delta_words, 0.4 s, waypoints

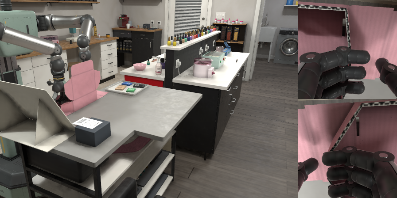R -494 546 1313, 0 100 0, 41 1 91, 17, tips 0 -51 142, 23 -17 117, 0 -17 120, -23 -18 114. L -393 534 1532, 1 100 -1, 44 0 90, 18, tips 0 51 145, 23 16 122, 0 15 123, -23 17 121. Base. Camera 588, 0 36 93, 100 -1 0

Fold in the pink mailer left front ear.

R left 2 down 6 away 2 tipaway 1 open 1t500499500i500503504m500500500r500503506 L right 1 down 10 tipaway 0 open 1t500500500i500499502m500500500r500495505 B500500500
